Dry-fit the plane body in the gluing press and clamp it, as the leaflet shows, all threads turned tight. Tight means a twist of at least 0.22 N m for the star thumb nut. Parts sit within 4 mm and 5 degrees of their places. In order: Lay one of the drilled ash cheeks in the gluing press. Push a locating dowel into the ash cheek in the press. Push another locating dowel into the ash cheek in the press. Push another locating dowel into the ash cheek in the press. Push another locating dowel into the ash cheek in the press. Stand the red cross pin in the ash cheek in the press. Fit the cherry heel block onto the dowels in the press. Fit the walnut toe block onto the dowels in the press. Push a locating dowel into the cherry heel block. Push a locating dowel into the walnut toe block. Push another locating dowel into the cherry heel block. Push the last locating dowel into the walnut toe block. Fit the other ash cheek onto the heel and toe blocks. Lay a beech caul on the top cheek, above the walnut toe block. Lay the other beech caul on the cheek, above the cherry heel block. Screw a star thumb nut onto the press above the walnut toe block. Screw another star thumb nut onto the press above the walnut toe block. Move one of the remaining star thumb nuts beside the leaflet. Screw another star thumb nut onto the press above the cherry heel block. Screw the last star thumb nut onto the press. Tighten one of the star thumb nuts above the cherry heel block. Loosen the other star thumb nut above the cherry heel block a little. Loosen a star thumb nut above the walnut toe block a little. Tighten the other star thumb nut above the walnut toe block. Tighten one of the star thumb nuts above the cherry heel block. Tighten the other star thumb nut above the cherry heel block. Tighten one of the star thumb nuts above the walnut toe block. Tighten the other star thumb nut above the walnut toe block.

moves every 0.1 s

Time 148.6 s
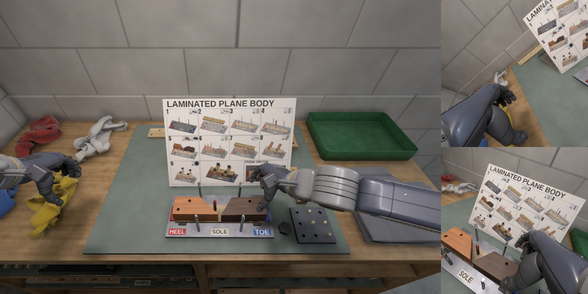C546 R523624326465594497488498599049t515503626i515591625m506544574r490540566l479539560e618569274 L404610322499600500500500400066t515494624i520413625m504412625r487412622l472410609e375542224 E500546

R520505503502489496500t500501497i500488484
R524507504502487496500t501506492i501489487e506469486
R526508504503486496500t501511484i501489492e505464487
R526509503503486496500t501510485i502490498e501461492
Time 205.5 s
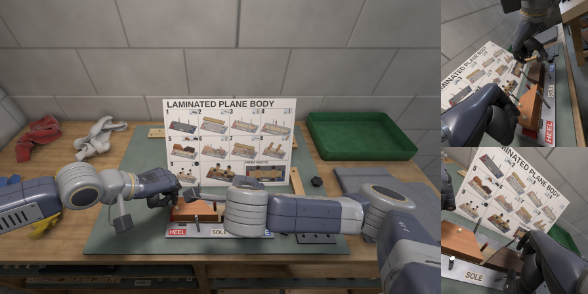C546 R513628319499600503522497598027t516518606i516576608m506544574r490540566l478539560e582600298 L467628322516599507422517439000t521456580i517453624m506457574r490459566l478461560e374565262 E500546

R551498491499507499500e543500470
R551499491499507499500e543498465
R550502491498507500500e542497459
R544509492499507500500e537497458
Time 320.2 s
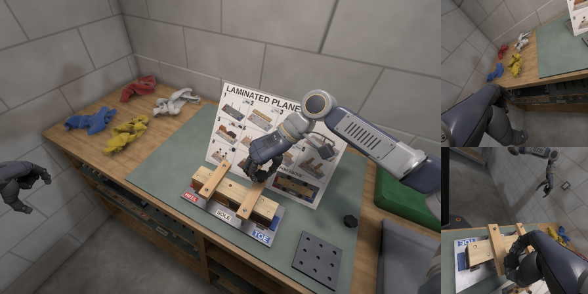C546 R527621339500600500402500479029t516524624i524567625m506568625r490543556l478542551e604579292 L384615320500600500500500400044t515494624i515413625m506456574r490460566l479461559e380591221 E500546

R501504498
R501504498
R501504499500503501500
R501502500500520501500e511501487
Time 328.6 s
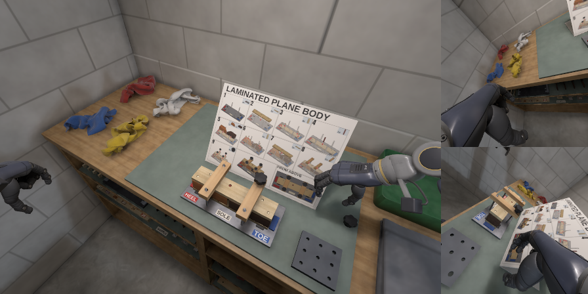C546 R578629325499600500413499550052t515514624i524580625m506580625r490541565l479539559e618594241 L384615320500600500500500400044t515494624i515413625m506456574r490460566l479461559e380591222 E500546

R537533488500495499500e496507485
R533528489500495499500
R527523491500496499500
R520517493500497499500
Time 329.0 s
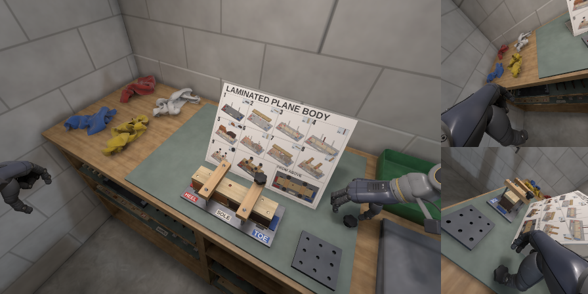C546 R592642320500600500410499544052t515514624i524580625m506580625r490541565l479539559e616597236 L383615320500600500500500400044t515494624i515413625m506456574r490460566l479461559e380591222 E500546

R514511495500498500500
R507505497500499500500
hold
hold
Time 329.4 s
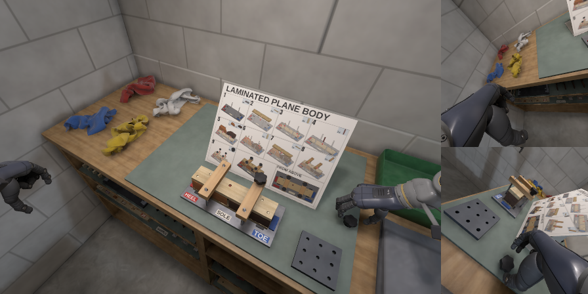C546 R596645319500600500409500542052t515514624i524580625m506580625r490541565l479539559e615598236 L383615320500600500500500400044t515494624i515413625m506456574r490460566l479461559e380591222 E500546

hold
R500506499500502499500t500505500i500495500m500495500
R500511499500504499500
R500512499500504500500t500505500i500495500m500495500
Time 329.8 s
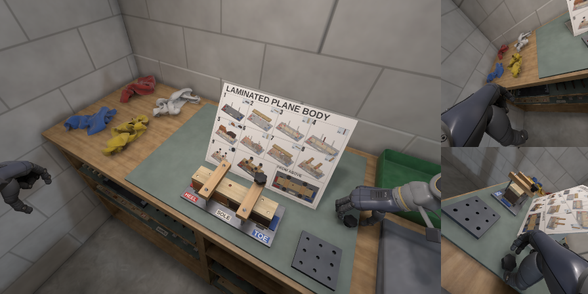C546 R596648319501600500411501545043t515517624i524575625m506576625r490541565l479539559e615599235 L383615320500600500500500400044t515494624i515413625m506456574r490460566l479461559e380591222 E500546

R500510499t500504500i500496500m500495500
R500506500t500504500i500496500m500495500
Rt500504500i500496500m500495500
Rt500504500i500496500m500495500
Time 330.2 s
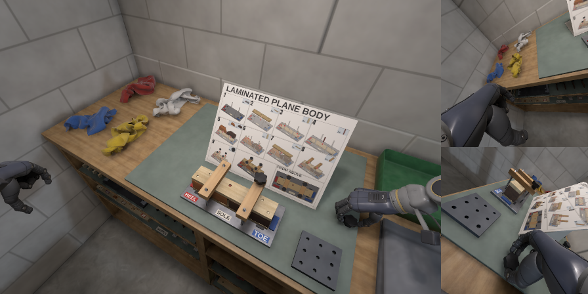C546 R596651319500600500411500546033t515522624i524570625m506570625r490541565l479539559e614601235 L383615320500600500500500400044t515494624i515413625m506456574r490460566l479461559e380591222 E500546

Rt500504500i500496500m500495500
Rt500499500i500496500m500501500
Ri500496501m500501500
Rt500507499i500499500m500496499
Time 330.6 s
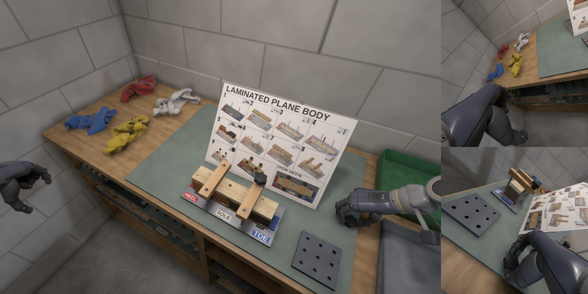C546 R596650319500600500411500546033t515521625i524567626m506569626r490541565l479539559e614601235 L383615320500600500500500400044t515494624i515413625m506456574r490460566l479461559e380591222 E500546

Rt501517497i499496499m500492498r500500498l500500498
R500498499t502523494i499492497m500489496r500500497l501500497
R500495499t502523494i499490497m500489496r500500497e503495500
R500491499i499489497m500487496r500500497l501501497
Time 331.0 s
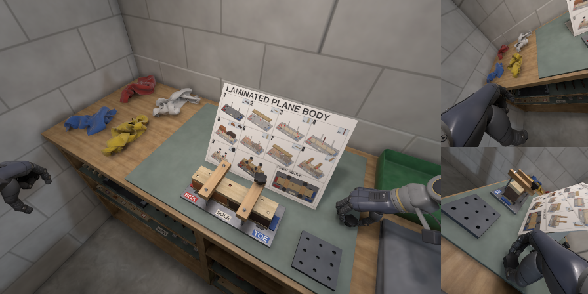C546 R596649319500600500411500546029t516524624i524567625m507568625r490541562l479539556e614600234 L383615320500600500500500400044t515494624i515413625m506456574r490460566l479461559e380591222 E500546

R500489499r500500497
R500493499l500500498
R500497499t501523493r500500497l500500498
hold
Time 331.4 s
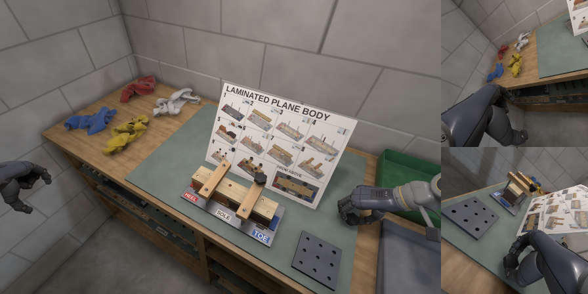C546 R596647319500600500411500546028t516524624i524567625m507568626r490541559l479540553e615599234 L383615320500600500500500400044t515494624i515413625m506456574r490460566l479461559e380591222 E500546

Rr500501497l500501498
R499499499
R495495499500498500500
R489491499500495500500m499488495r499501499l500501499
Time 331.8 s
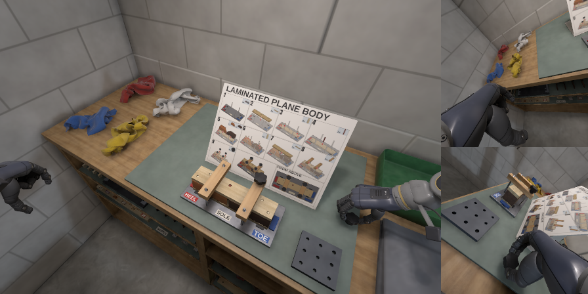C546 R595646319500600500411500545028t516524624i524567625m507568626r490541557l479541552e615599235 L383615320500600500500500400044t515494624i515413625m506456574r490460566l479461559e380591222 E500546

R480488499500492500500
R471486498500489500500
R461483498500485500500e505493515
R454480498500482500500e506491522
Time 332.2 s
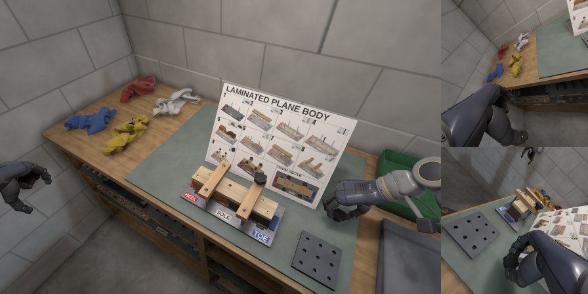C546 R580639319501600500403501526028t516524624i524567625m507568626r490542556l478542551e617597239 L383615320500600500500500400044t515494624i515413625m506456574r490460566l479461559e380591222 E500546

R452479498500481500500e504492528
R451479498500481501500e502492532
R450481497500481501500e499492537
R449482498500480500500e496492542
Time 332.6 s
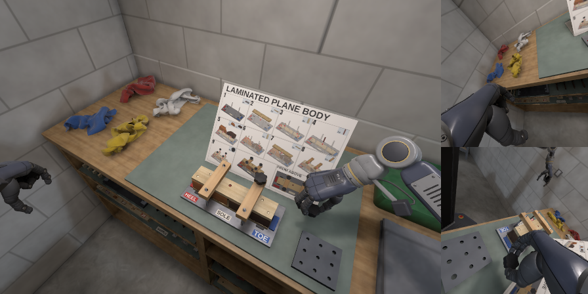C546 R558630318501600500400501497028t516524624i524567625m507568626r490542556l478542551e618593253 L383615320500600500500500400044t515494624i515413625m506456574r490460566l479461559e380591222 E500546

R449483498500480500500e492491546
R449483498500480501500e488491548
R449485498500480501500e483490550
R449486498500480500500
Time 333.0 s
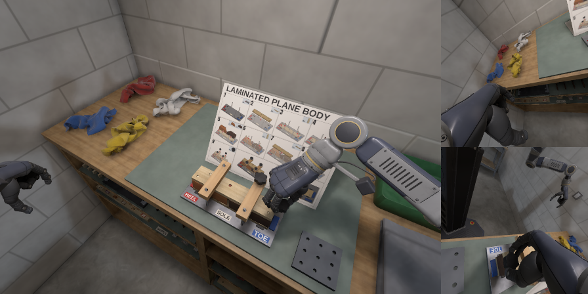C546 R536623318501600500406501467028t516524624i524567625m507568626r490542556l478542551e613588274 L384615320500600500500500400044t515494624i515413625m506456574r490460566l479461559e380591221 E500546

R451488497500481500500
R455489497500483501500
R463491498500486501500e473491534
R472493498500489501500t502522494r500501499e478491526
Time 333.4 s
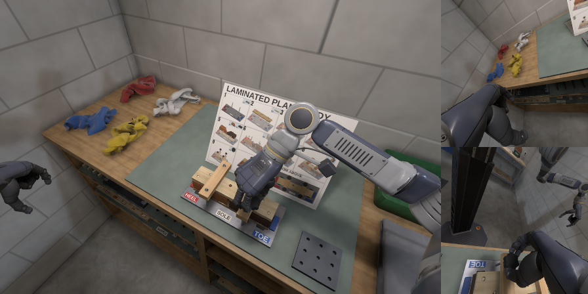C546 R517619317501600500417500445028t516524624i524567625m507568626r490542556l478542551e601585293 L384615320500600500500500400044t515494624i515413625m506456574r490460566l479461559e380591221 E500546

R484500498500493501500
R493506499
R499505499
R501502499
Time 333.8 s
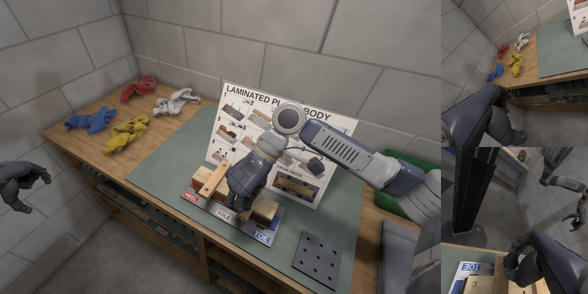C546 R514620317500600500419500441028t516524625i524567625m507567625r490543556l478542551e597584296 L384615320500600500500500400044t515494624i515413625m506456574r490460566l479461559e380591221 E500546

hold
hold
R501501499
R500503499501499500500
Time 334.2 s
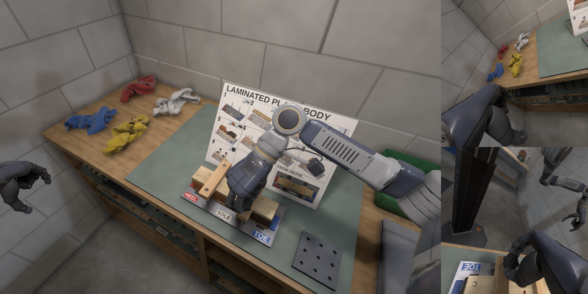C546 R514621317500600500419500441028t516524625i524567625m507567625r490543556l478542551e597585296 L384615320500600500500500400044t515494624i515413625m506456574r490460566l479461559e380591221 E500546

R501504499
R501504499
R501504499
R501504499500504500500
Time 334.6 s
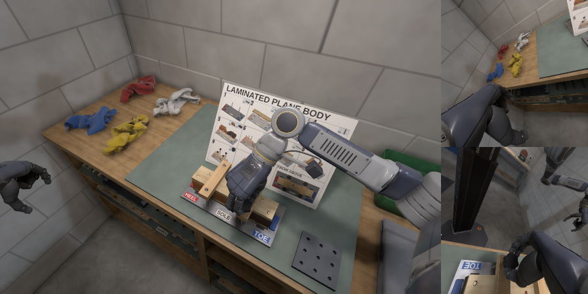C546 R514623317500600500419500441028t517524625i524567625m507567625r490543556l478542551e596586296 L384615320500600500500500400044t515494624i515413625m506456574r490460566l479461559e380591221 E500546

R501502499500520500500
R500501500500537500500e520506477
R500501500500545500500
R501501500500546500500
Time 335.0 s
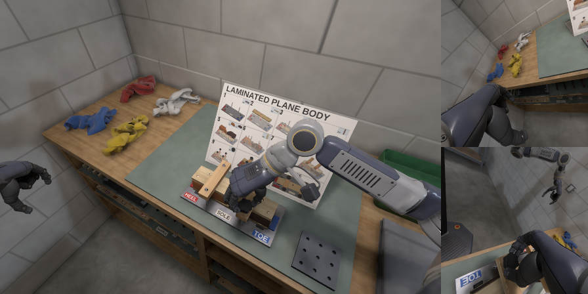C546 R514623317501600500400501491028t517524625i524567625m507567625r490543556l478542551e604588288 L383615320500600500500500400044t515494624i515413625m506456574r490460566l479461559e380591222 E500546

R501501501500547500500
R501500501501544500500e512500484
R501500500501527501500
R500500500500510501500
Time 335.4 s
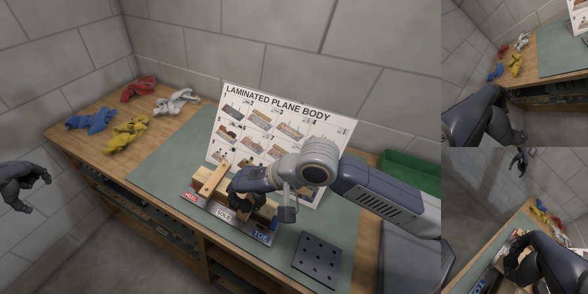C546 R514623318500600500408500540028t517523625i524567625m507567625r490543556l478542551e609589281 L384615320500600500500500400044t515494624i515413625m506456574r490460566l479461559e380591222 E500546

R500500500500502500500
hold
R500500499t500518496i499493498m499492498
R496502496500497500500t500506499i500498499m500497499
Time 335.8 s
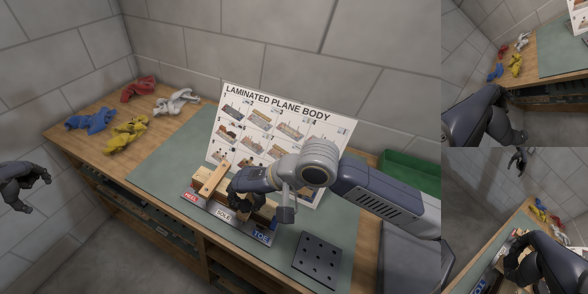C546 R514623318500600500408500540029t516523625i524567625m506567625r490543556l478542551e609590281 L384615320500600500500500400044t515494624i515413625m506456574r490460566l479461559e380591222 E500546

R490503492500494500500t500499500i500501500m500501500
R482503489500492500500t501499500i500503500m500503500
R476502491500492500500t502500499i500505500m500505500
R473500501500492500500t501501499i500505500m500505500
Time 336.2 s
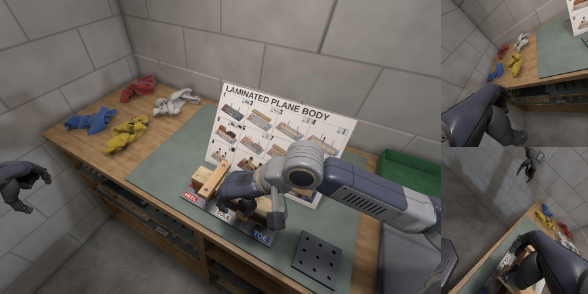C546 R506625315501600500405501530040t518515625i524570625m506570625r490543556l478542551e604590286 L383615320500600500500500400044t515494624i515413625m506456574r490460566l479461559e380591222 E500546

R475499512500492500500t499497499i500510500m500510500r500498504l500499504e480493526
R488499520501492501500t497497499r500499503l500499503
R504500524501493501500t494498499r500498506l501498506
R519500516501493500500t492497500r500499504l501499504
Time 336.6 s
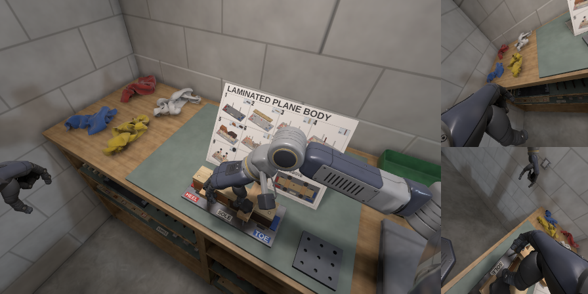C546 R502624321500600500402500521045t521519623i524579625m506579625r490541560l478540555e600588293 L384615320500600500500500400044t515494624i515413625m506456574r490460566l479461559e381591222 E500546

R528501504500492500500t491493500l500500503
R526502488500492500500t495488501r500500502l500500502
R516501475500492500500t500488501r500500502
R500500471500492500500t504491501r500500502e504500495
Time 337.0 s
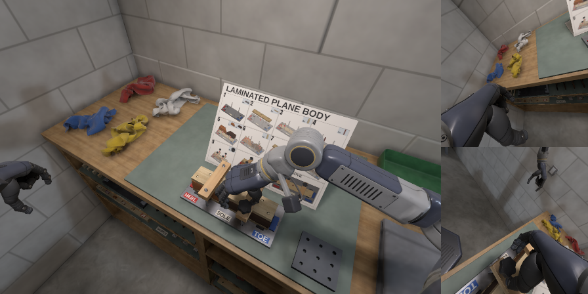C546 R510625317500600501400500509055t507509624i524579625m506579625r490540564l478539559e604590286 L384615320500600500500500400044t515494624i515413625m506456574r490460566l479461559e380591221 E500546

R487500475500492500500t507497501r500500502l501500501
R478500488500492500500t508502501
R476500501499492500500t507508501
R485499514500492500500t502513500
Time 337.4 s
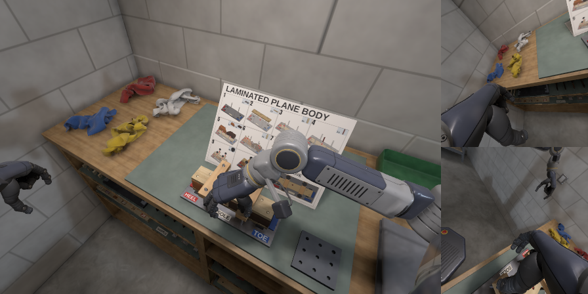C546 R502625314501600499400501497062t525502624i524579625m506579625r490540566l479539560e600589292 L383615320500600500500500400044t515494624i515413625m506456574r490460566l479461559e380591222 E500546

R496500522501492501500t494516500
R510500521501492501500t487513500
R522502515501492500500t483503501
R528503500500491500500t485491501e512499489
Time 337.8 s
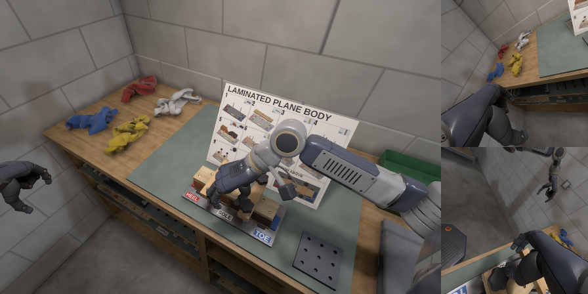C546 R506624320500600501401500487030t516534621i524579625m506579625r490540566l479539560e600589293 L384615320501600500500500400044t515494624i515413625m506456574r490460566l479461559e381591222 E500546

R525504485500491500500t488482502
R513503474500492499500t496475503
R500502470499492499500t505474503
R486501476499492500500t514485502
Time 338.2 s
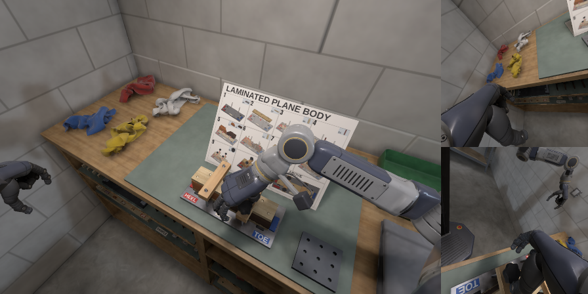C546 R508625312501600501403501476063t498501622i524579625m506579625r490540566l479539560e601589289 L384615319500600499500499400044t515494624i515413625m506456574r490460566l479461559e380591220 E500546

R477500489499492501500t520499503
R477500503499492501500t520509502
R483500513499492501500t513519502
R496501516499492501500t499525501e492496509
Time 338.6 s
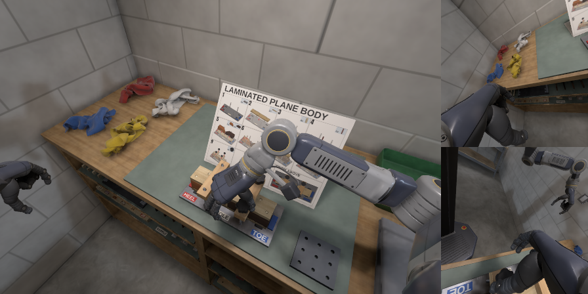C546 R504625316502600500406502466072t535492622i524579625m506579625r490540566l479539560e594588297 L383614320500600500500500400044t515494624i515413625m506456574r490460566l479461559e379591222 E500546

R507501514500491502500t490528501
R515501504501491502500t486529500
R516501490500491501500t487528499
R508500477499491501500t488524497
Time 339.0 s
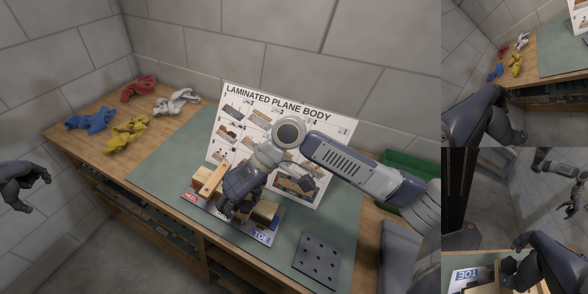C546 R511625315501600501410501456052t518512624i524579625m506579625r490540566l479539560e598588293 L383615320500600499500499400044t515494624i515413625m506456574r490460566l479461559e380591221 E500546

R497500472499492501500t491520497
R485500476500492501500t495519498e492501506
R476500487500492501500t495520498e483498515
R476499505500492500500e479495520
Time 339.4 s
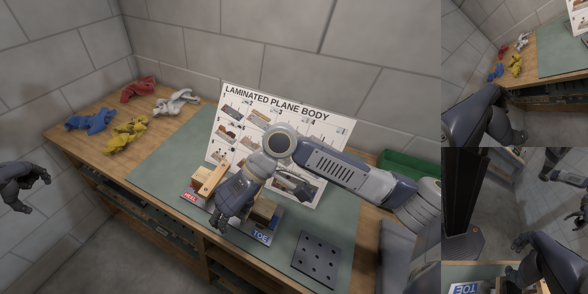C546 R505625309500600501416501446035t515529622i524579625m506579625r490540566l479539560e595589296 L383614320500600500500500400044t515494624i515413625m506456574r490460566l479461559e380591222 E500546

R484500518500492500500t494503500e480494518
R500500520t499492502e490495509
R514500516500498501500t502486502
R523499505t503487502
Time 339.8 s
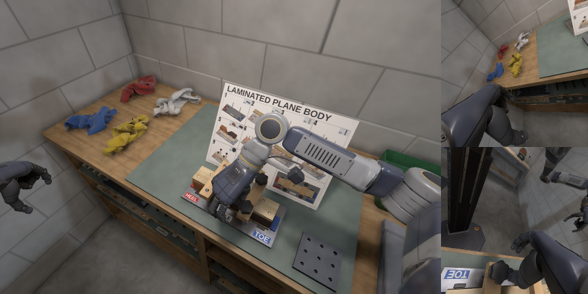C546 R507626316500600500419500441041t510523623i524579625m506579625r490540566l479539560e592587299 L384615320500600499500499400044t515494624i515413625m506456574r490460566l479461559e381591221 E500546

R525499495t504489501
R517500492t508491501
Rt511496501
Rt509500500
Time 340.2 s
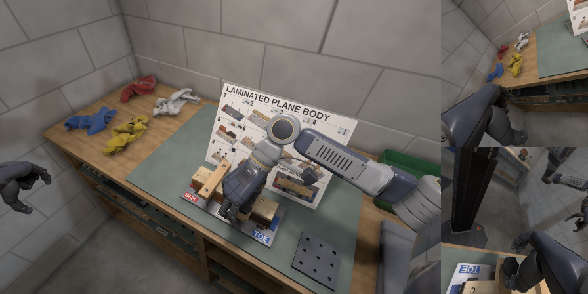C546 R512626315500600501419500441055t514509624i524579625m506579625r490540566l479539560e595588296 L383615320500600500500500400044t515494624i515413625m506456574r490460566l479461559e380591221 E500546

Rt507503500
hold
Rt503505500
Rt501507500
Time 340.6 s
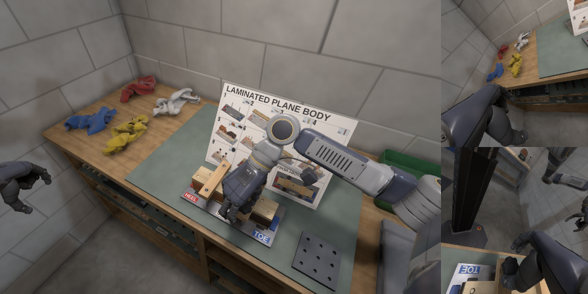C546 R512626315500600500419500441055t518509624i524579625m506579625r490540566l479539560e596588296 L384615320500600500500500400044t515494624i515413625m506456574r490460566l479461559e380591221 E500546

Rt501507500
Rt500508500
R501499495t500508500
R503500490t500509500
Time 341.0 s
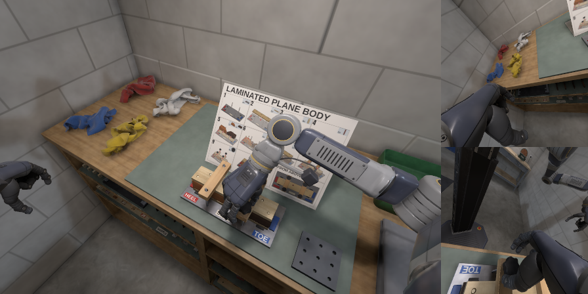C546 R512626314500600501419501441054t516510624i524579625m506579625r490540566l479539560e596588295 L384615320500600500500500400044t515494624i515413625m506456574r490460566l479461559e380591221 E500546

R500500483t501509500
R493500478t501510500e502501498
R485500481
R477499491t498511499
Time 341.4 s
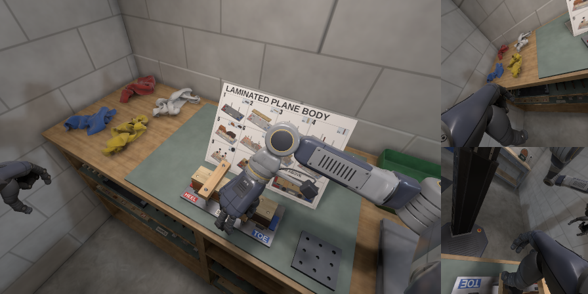C546 R508626308500600500419501441048t520516625i524579625m506579625r490540566l479539560e596588295 L383615320500600500500500400044t515494624i515413625m506456574r490460566l479461559e380591222 E500546

R476499505t496508499
R482500518t494503499
R495500524t493499500
R511500523t494495500
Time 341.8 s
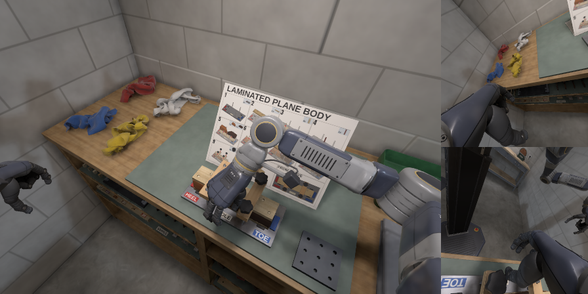C546 R503626314500600500419500441039t514525623i524579625m506579625r490540566l479539560e591588300 L384615320500600500500500400044t515494624i515413625m506456574r490460566l479461559e381591222 E500546

R522500514t496492500e509496495
R528500501t499489501e516498489
R523500493500500500500t503489501e515501488
R512500493t507492501
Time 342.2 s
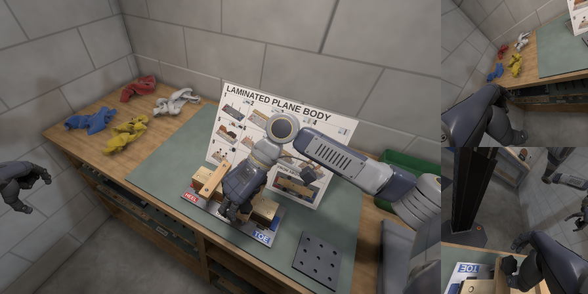C546 R512626316500600500419500441051t509513624i524579625m506579625r490540566l479539560e595587296 L384615320500600500500500400044t515494624i515413625m506456574r490460566l479461559e380591221 E500546

Rt508497501
Rt507500500
Rt505502500
R502500495t503503500
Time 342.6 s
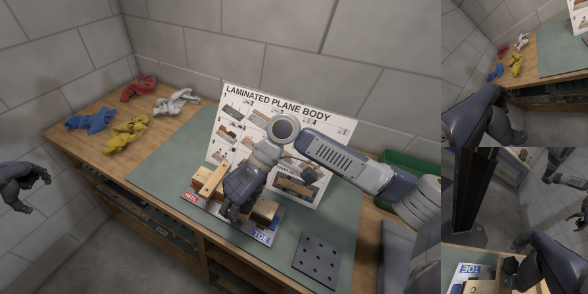C546 R512626315500600500419500441054t517510624i524579625m506579625r490540566l479539560e596587296 L384615320500600500500500400044t515494624i515413625m506456574r490460566l479461559e380591221 E500546

R504499489t501503500
R501499483t500504500
R494500478t499504500
R484500481t499506500
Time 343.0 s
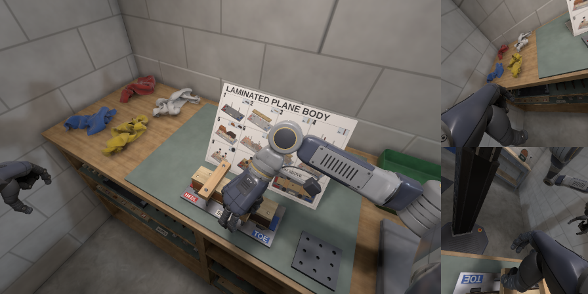C546 R511626309500600500419500441054t518510624i524579625m506579625r490540566l479539560e597589294 L383615320500600500500500400044t515494624i515413625m506456574r490460566l479461559e380591221 E500546

R476499491t498507500e486498513
R476499505t497507500e482495517
R482500519t494505500e481495516
R495500526t493501500e489495510
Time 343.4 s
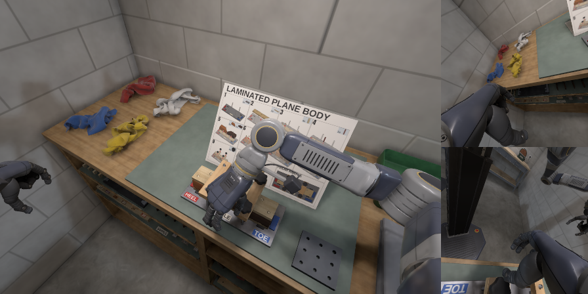C546 R502626312501600500419500441043t518521624i524579625m506579625r490540566l479539560e591588300 L384615320500600500500500400044t515494624i515413625m506456574r490460566l479461559e380591222 E500546

R511500525t493497500
R523501515t495493500
R529500501t499491500
R524500494t502490501
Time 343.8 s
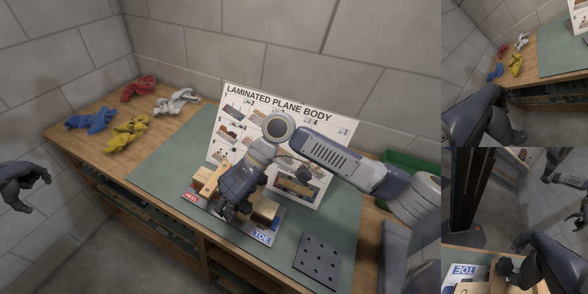C546 R510626316500600500419500441046t505518623i524579625m506579625r490540566l479539560e594587297 L384615320500600499500499400044t515494624i515413625m506456574r490460566l479461559e381591221 E500546

Rt508491501
R505500495t512494501
Rt509499500
Rt506501500
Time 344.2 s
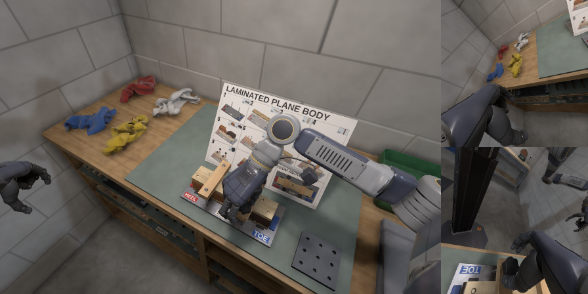C546 R512626315500600500419500441054t516510624i524579625m506579625r490540566l479539560e595588296 L383615320500600500500500400044t515494624i515413625m506456574r490460566l479461559e380591221 E500546

R502500497
R505499490t502503500
R502499483t501504500
R494500477t500505500e502500498
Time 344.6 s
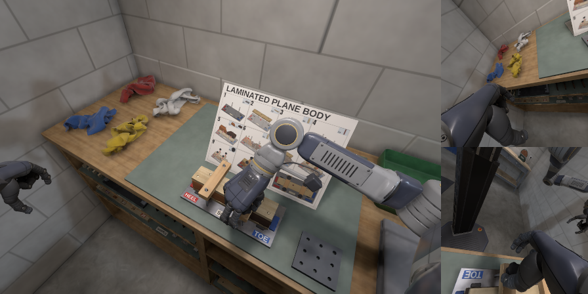C546 R513626311500600500419500441053t518511624i524579625m506579625r490540566l479539560e597589294 L384615320500600499500499400044t515494624i515413625m506456574r490460566l479461559e380591221 E500546

R484500481t499504500
R477499492t498505500
R477500507t496504500
R483500520t494502500
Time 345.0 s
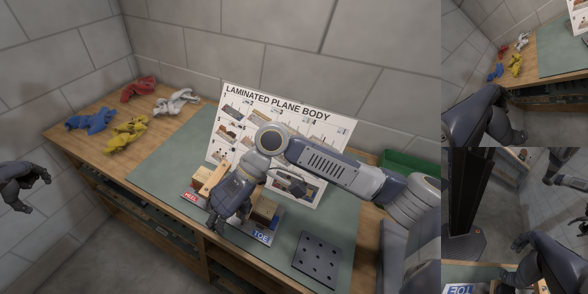C546 R503626309501600500419500441046t524518624i524579625m506579625r490540566l479539560e593589298 L384615320500600500500500400044t515494624i515413625m506456574r490460566l479461559e380591222 E500546

R495500526t489501500
R510501527t487496500
R523502519t487489501e510496495
R530501503t495487501
